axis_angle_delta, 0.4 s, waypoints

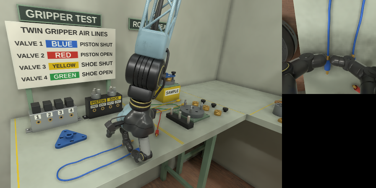R 616 -88 10, 15 -8 -99, 85 -50 17, 5, tips 0 -17 158, 30 107 170, 0 11 160, -30 107 170. Camera 418 326 369, 37 -87 -33, -91 -41 5

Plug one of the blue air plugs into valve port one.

position: 0.0 0.0 1.6; rotation: 0.12 -0.13 0.98 0.8; gripper: 0.1; thumb: 0.0 0.7 -0.4; index: 0.0 -1.0 0.5; middle: 0.0 -1.1 -0.6; ring: 0.0 -1.0 0.5
